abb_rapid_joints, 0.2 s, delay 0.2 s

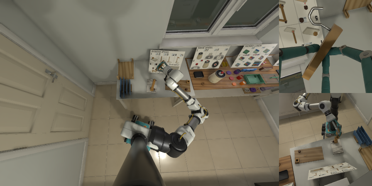R joints 60 36 -58 121 43 -67 -2, 671 22 359, 63 51 -59, -2 76 64, 9, tips 0 -19 199, 5 5 197, -6 4 198. Torso joints 400. Base. Camera 43 11 1139, 34 12 -93, 33 -94 0
MoveAbsJ [59.6,35.7,-57.9,120.6,42.8,-67.5,-2.2], vmax, fine, tool0;
g_MoveTo 9.0;
Set_thumb [0.0,-18.8,199.1];
Set_index [4.7,4.5,197.3];
Set_middle [-6.0,4.3,197.5];
Set_torso [399.9];
Set_base [0.0,0.0,0.0];

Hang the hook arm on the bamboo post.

MoveAbsJ [54.9,25.2,-59.4,128.4,19.1,-81.8,24.7], vmax, fine, tool0;
g_MoveTo 0.0;
Set_thumb [0.0,1.4,192.5];
Set_index [1.2,-10.3,193.2];
Set_middle [-4.9,-8.8,194.5];
